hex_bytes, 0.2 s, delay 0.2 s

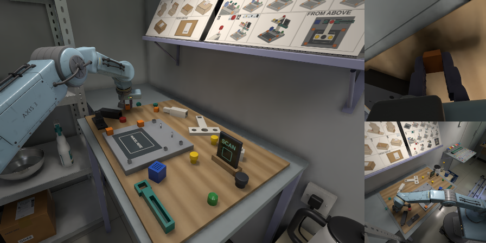R -271 348 851, -11 94 32, 95 0 32, 21. Camera 392, 2 44 90, 100 -5 0

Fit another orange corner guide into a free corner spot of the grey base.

5F687C6938217F9799FFD
